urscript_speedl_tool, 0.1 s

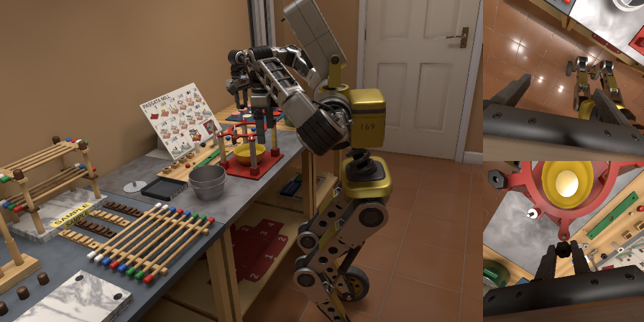R -45 473 1583, 0 100 0, -90 0 -44, 26. L 33 383 1000, 0 100 0, 27 0 96, 110. Base. Camera 709, -4 43 90, 100 10 0

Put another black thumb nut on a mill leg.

speedl(in_tool([0.001, 0.001, 0.069, 0.01, -0.02, -0.09]), a=5) # right
rq_move(255) # right
speedl(in_tool([0.000, 0.000, 0.000, 0.00, 0.00, 0.00]), a=5) # left
rq_move(0) # left
set_base([0.000, 0.000, 0.00])
